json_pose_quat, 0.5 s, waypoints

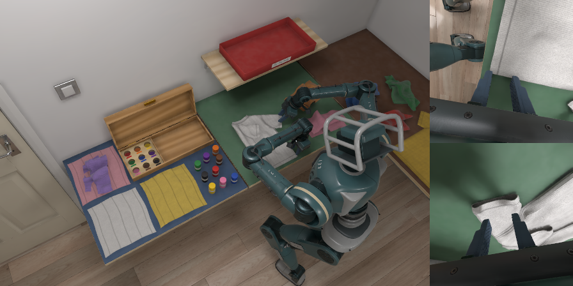R 486 -204 54, 28 25 -93, -65 76 0, 35. L 304 -103 47, -1 -1 -100, 97 -23 -1, 31. Base. Camera -69 864 1570, 38 -39 -84, -70 -72 2
{"right": {"position": [0.486, -0.204, 0.054], "rotation": [0.181, -0.342, 0.920, 0.069], "gripper": 0.035}, "left": {"position": [0.304, -0.103, 0.047], "rotation": [0.000, -0.783, -0.622, 0.005], "gripper": 0.031}, "base": [0.000, 0.000, 0.000]}

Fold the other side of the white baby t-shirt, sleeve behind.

{"right": {"position": [0.485, -0.210, 0.020], "rotation": [0.182, -0.350, 0.916, 0.067]}, "left": {"position": [0.305, -0.109, 0.015], "rotation": [0.003, -0.786, -0.619, -0.001]}}
